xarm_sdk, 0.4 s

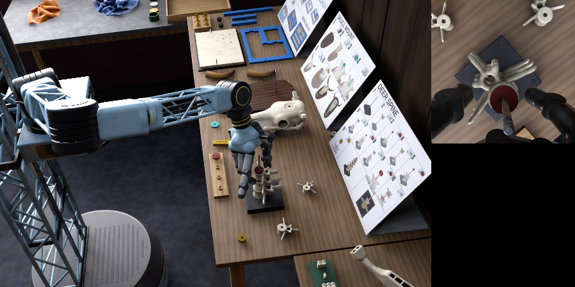R 715 -278 978, 21 -23 -95, -71 -71 1, 58, tips 0 -46 176, 30 125 157, 0 35 178, -30 -25 119. Base. Camera 535 -1292 2041, 4 74 -67, 99 -12 -8
arm.set_servo_cartesian([715.4, -277.7, 978.2, 179.1, -17.9, -44.8])
arm.set_gripper_position(324)
arm.move_thumb(0.0, -46.0, 175.8)
arm.move_index(30.3, 125.2, 156.5)
arm.move_middle(0.0, 35.3, 178.2)
arm.move_ring(-30.3, -25.1, 119.1)
base.move(0.0, 0.0, 0.0)

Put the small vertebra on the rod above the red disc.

arm.set_servo_cartesian([715.5, -278.0, 990.0, 179.1, -17.9, -44.8])
arm.set_gripper_position(306)
arm.move_thumb(0.0, -43.1, 175.4)
arm.move_index(30.3, 127.6, 153.8)
arm.move_middle(0.0, 34.6, 178.4)
arm.move_ring(-30.3, -25.4, 119.9)
